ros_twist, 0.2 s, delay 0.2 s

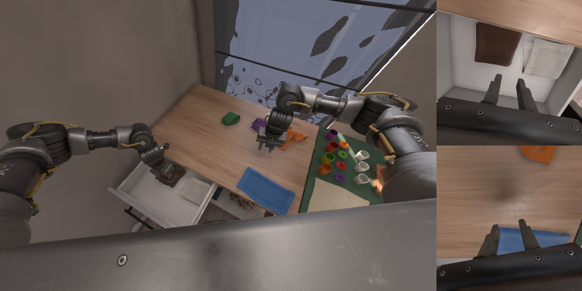R 478 -264 842, 0 0 -100, -37 -93 0, 37. L 441 218 743, 0 0 -100, -56 -83 0, 30. Base. Head -6 57. Camera 120 -7 1466, 54 -5 -84, -10 -99 0

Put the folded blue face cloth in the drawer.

right_twist: {linear: {x: 0.000, y: 0.000, z: 0.000}, angular: {x: 0.00, y: 0.00, z: 0.00}}
right_gripper: {position: 0.037}
left_twist: {linear: {x: -0.006, y: -0.022, z: 0.055}, angular: {x: 0.00, y: 0.00, z: -0.48}}
left_gripper: {position: 0.041}
cmd_vel: {linear: {x: 0.000, y: 0.000}, angular: {z: 0.00}}
head: {pan: 0.00, tilt: 0.00}
